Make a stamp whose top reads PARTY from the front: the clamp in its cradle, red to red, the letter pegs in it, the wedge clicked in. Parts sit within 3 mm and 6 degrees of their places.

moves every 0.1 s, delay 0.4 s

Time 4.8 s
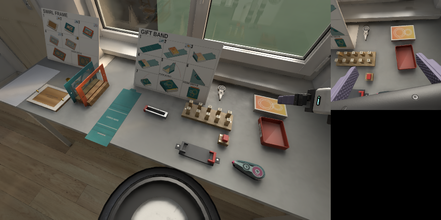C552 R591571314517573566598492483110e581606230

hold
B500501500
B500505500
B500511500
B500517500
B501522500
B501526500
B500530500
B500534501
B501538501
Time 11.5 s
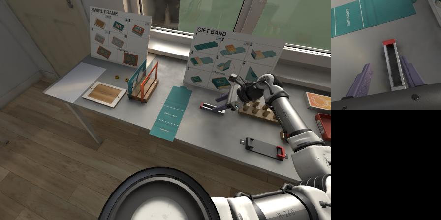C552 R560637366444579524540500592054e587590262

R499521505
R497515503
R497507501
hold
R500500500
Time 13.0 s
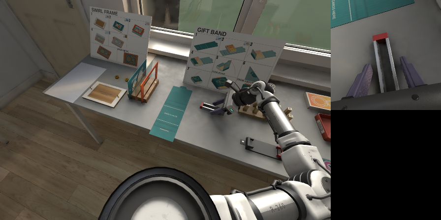C552 R561648369444579525540500591054e585596265

hold
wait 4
R500493500
R500484500
R501469500
R501458500
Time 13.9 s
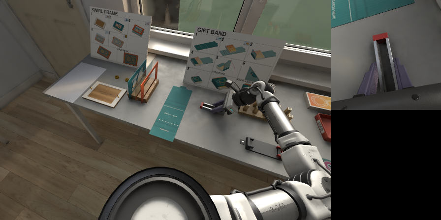C552 R561648369444579525540500591029e585596265

R503457497500501501500
R505463494500503501500
R508475493499512501500
R509487493498522501500e505486472
R511494491498527501500e504488465
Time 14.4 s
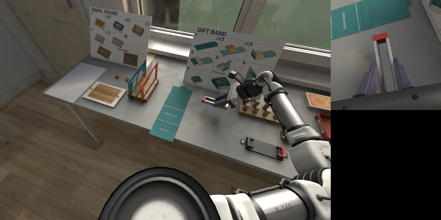C552 R561633369444579525540500591029e586590265

R513497489498528500500
R515499488498529501500
R516500486498529501500
R516499485498529501500
R516499485498529501500
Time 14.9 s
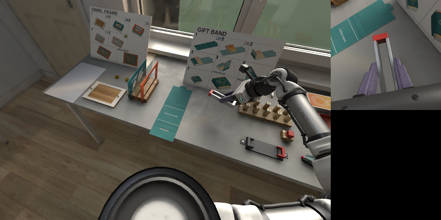C552 R566624365454579540568503573029e589582253

R516500485498529501500
R516500485499529502500
R516500484499529502500
R516499484499529502500
R516499483499529502500
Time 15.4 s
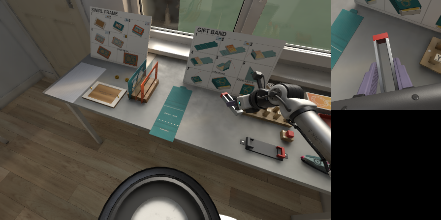C552 R574624357480580556596506527029e588573236

R516500483499529502500e496490491
R516500483499529502500
R516500483500529502500
R516500482500529502500
R515500481500529502500
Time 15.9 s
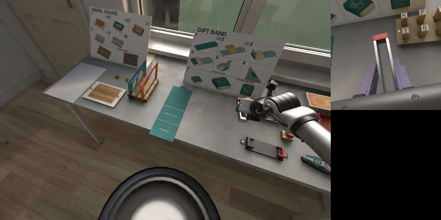C552 R583624348508581558596509474029e585560227

R515500481500529502500
R515500481500529502500
R515500481501529502500
R514500481501529502500e502500506
R514500481501529502500e502499508
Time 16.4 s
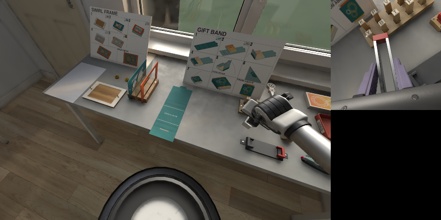C552 R591624339534582546569512428029e584559224

R514500480501529501500e502499509
R513501480501529501500e502500510
R512501481501529501500
R511503483501529501500
R509506484501527501500
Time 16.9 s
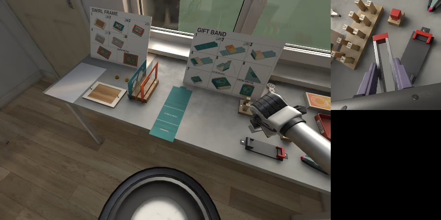C552 R599624328551583525521516404029e585560226

R507513487501520501500
R506519489501512500500
R504520494
R501517498500501500500
R500510500
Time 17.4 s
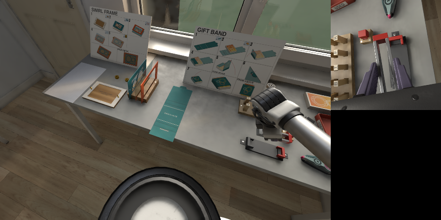C552 R605626319555583499471519406029e587562231

hold
hold
hold
R497508500499501499500
R496516500498502499500
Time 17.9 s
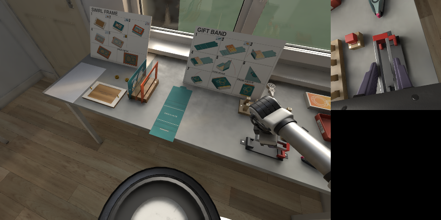C552 R606634317555583496464519409029e587567232

R497516501
R500509500
R502504499500500499500
R503503499499500497500
R502504500497500493500
R499506500496500490500
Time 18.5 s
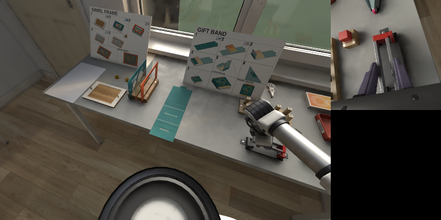C552 R605639317556583493462518409029e588569235

R498504498497500492500
R498502496498500498500
R499503497493500503500
R500504499488500506500
R500505500488500506500
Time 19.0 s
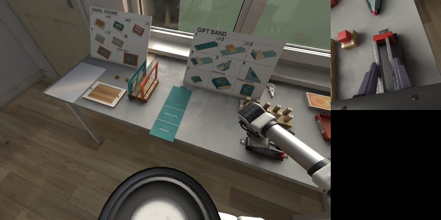C552 R606642316563577490464518408029e589570239

R500504500491500505500
R500503500495500503500
hold
hold
R500502500499500501516
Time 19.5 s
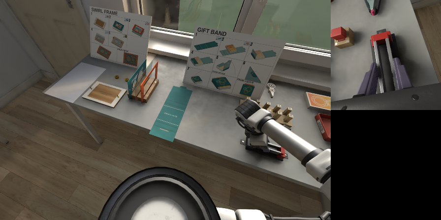C552 R606644316560577480464504407029e589570245

hold
hold
hold
hold
hold
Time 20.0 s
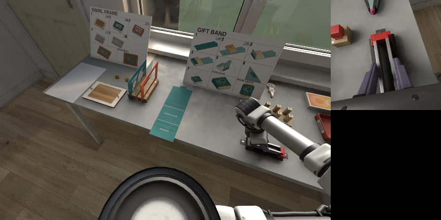C552 R606644316559578476464499407029e589570247

hold
hold
R500495500
R500488500
R500476501
R499467502500500500483
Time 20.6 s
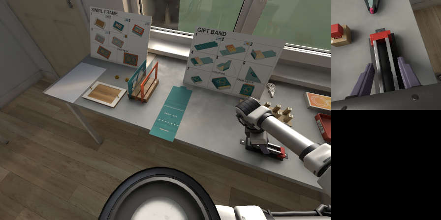C552 R606645316558578476464498407045e589570247

R496462509500500499500e497471507
R493462516500500498500e495464518
R489469524499500496500e495472527
R488478526499500496500e495485532
R490486521499500497500e496490525
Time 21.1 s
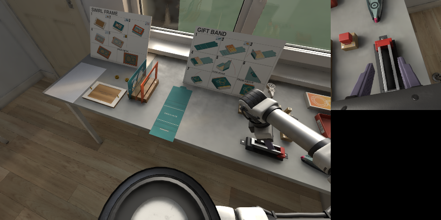C552 R605633317558578476464499407045e589565246

R494491514500500498500e496490516
Re497493509
R500499502
hold
hold
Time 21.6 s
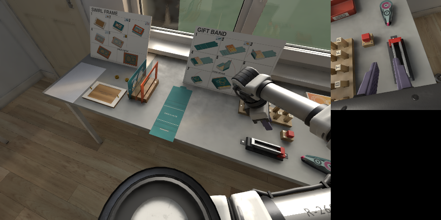C552 R600620328563574475464500407028e586552258

R502501506
R505502513
R510505524500500499500
R514506534499500498500
R517507542
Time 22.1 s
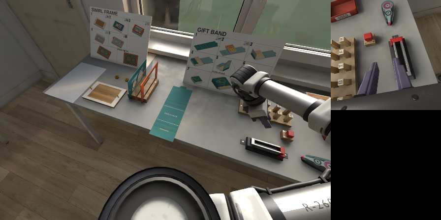C552 R600620330563574476464500407028e586550261

R518508545
R518509545500500498500
R517512545
R516514543
R515515537500499499500
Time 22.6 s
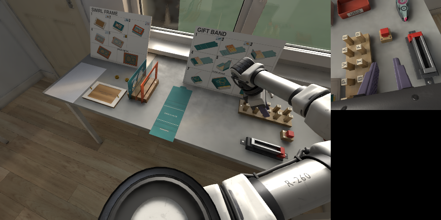C552 R607622346564573475464499407028e584554274

R511511527
R507507517
R503504508
hold
hold
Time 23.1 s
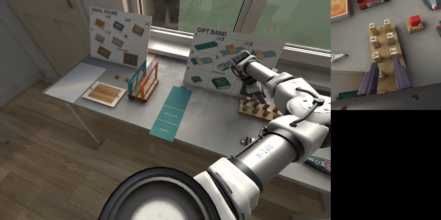C552 R615629368565571474463499407028e576564295

hold
R503503500
R505507500
R505513501
R504516501
R503515500
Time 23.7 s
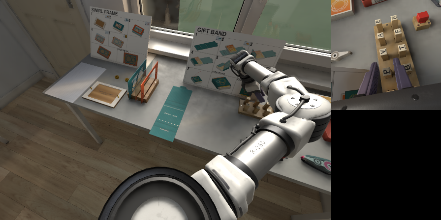C552 R616630371565571475464500407028e574566299

R502511500
R501506500
hold
hold
R500500500500500500472
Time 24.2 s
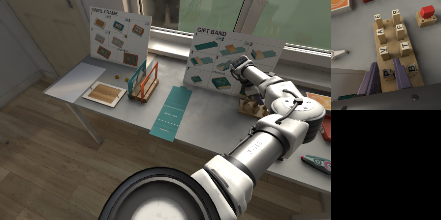C552 R619637371565571475464500407028e574570300

hold
hold
hold
hold
hold
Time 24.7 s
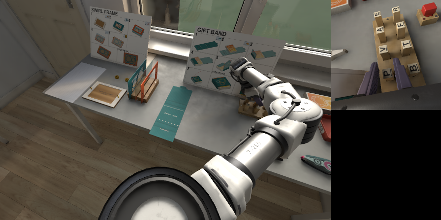C552 R619638371565571475464500407026e574571300

R500492500
R500483499
R500470499
R499462497
R497467488
R494479477
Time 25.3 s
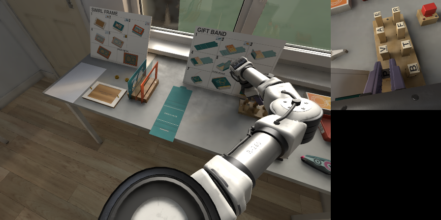C552 R619637371565571475464500407015e574570300

R490492464
R487501453
R486506447
R486506446
R485507446500501501500
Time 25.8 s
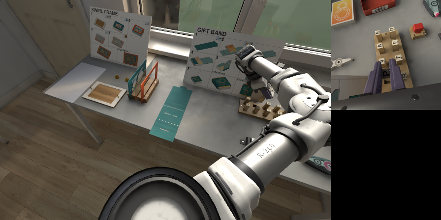C552 R617622366566571475464500407015e577560293

R484508447
R482511450
R481512456
R485510468e503503476
R490507479
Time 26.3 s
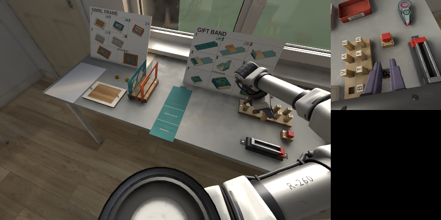C552 R610624339566571475464501407015e585554269

R495504490
R498502497
hold
hold
R498503501
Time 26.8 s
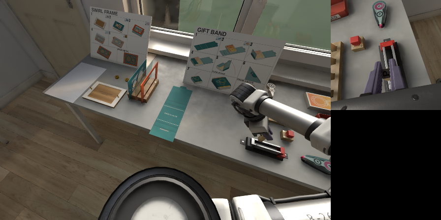C552 R602629319565571475464500407015e587553254

R497506501
R498509501
R499510501
R499511500
R499513500
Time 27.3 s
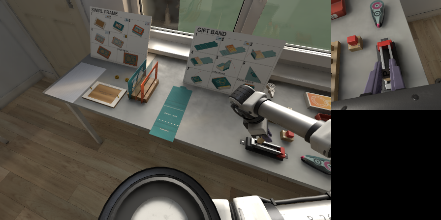C552 R601630318565571475464500407015e587554254

R499512501
R498510501
hold
hold
R500501500500500501513
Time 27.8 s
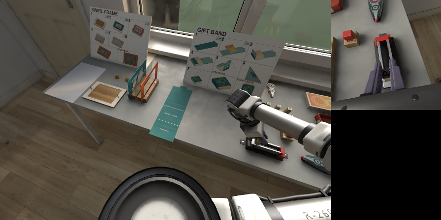C552 R600635318565571475464500407015e588557255

hold
hold
hold
hold
hold
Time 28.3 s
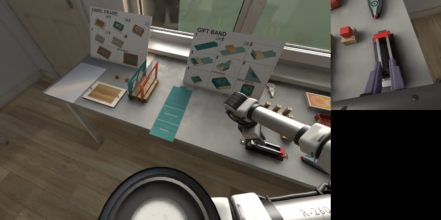C552 R600638319565571475464500407015e588559256

hold
hold
R500494500
R501486500
R502476501
R504471504
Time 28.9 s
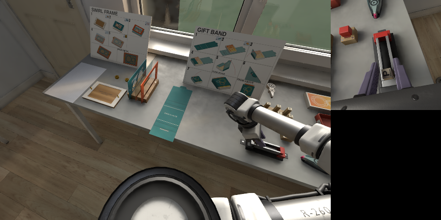C552 R600638319565572475464500407028e588559256

R509478512
R517487520500500499500
R525495530
R531499536
R533501538
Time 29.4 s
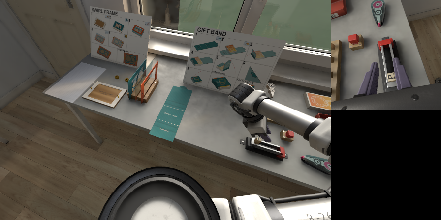C552 R601628320565572475464500407028e587554254

R533501539499500499500
R533500539
R533501539
R534501539
R533501538
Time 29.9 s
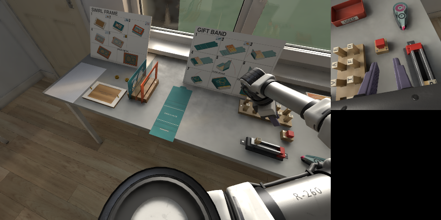C552 R616626337565571474463500407028e586555266

R527503531500499499500
R520506524
R512510514
R505512506
R501509502
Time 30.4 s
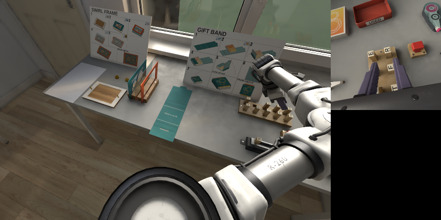C552 R633626358565571473463499407028e581562285

hold
hold
hold
R503503500
R505507500500500499500
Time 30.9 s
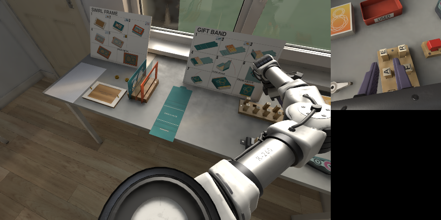C552 R638630363566571474464499407028e578568293

R505514500
R504517500
R503515500
R502511500
R500506500
hold
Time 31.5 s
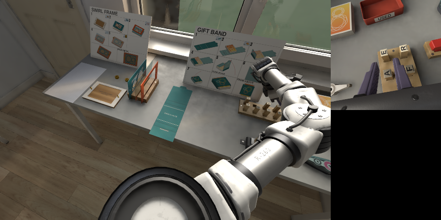C552 R639633363567570474463500407028e577570294

hold
R500500500500500500472
hold
hold
hold
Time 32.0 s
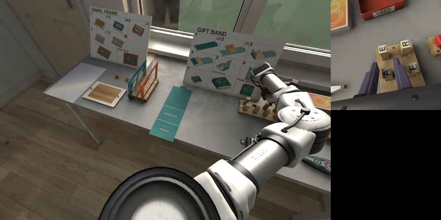C552 R640638363567570474464500407028e577573295

hold
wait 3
R501493500
R501485500
R500473500
R498466499
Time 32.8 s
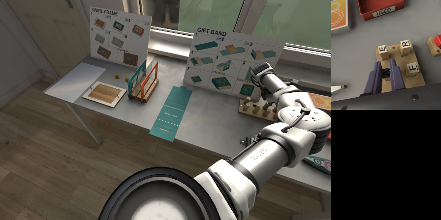C552 R640638363567570474464500407015e577573295

R495467494
R490476487
R482488478
R475497469
R470503464
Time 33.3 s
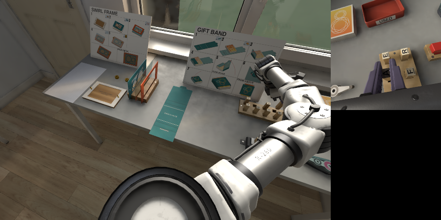C552 R640628363567570474464500407015e578567293

R468506462500501501500
R468506461
R468506461
R468507461
R469508461
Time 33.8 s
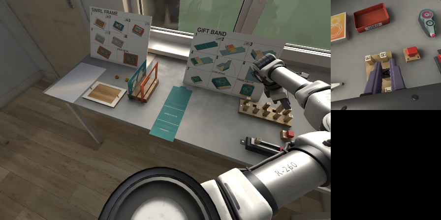C552 R629622350567570474464500407015e583557278

R473510462
R478511464
R484509473
R490506483
R496504492
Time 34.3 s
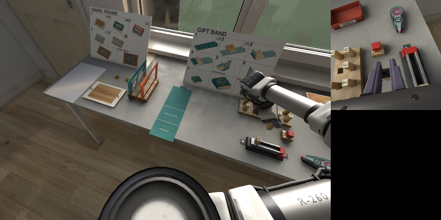C552 R612625329567570474464500407015e586553261

hold
hold
hold
R498502501
R497504502
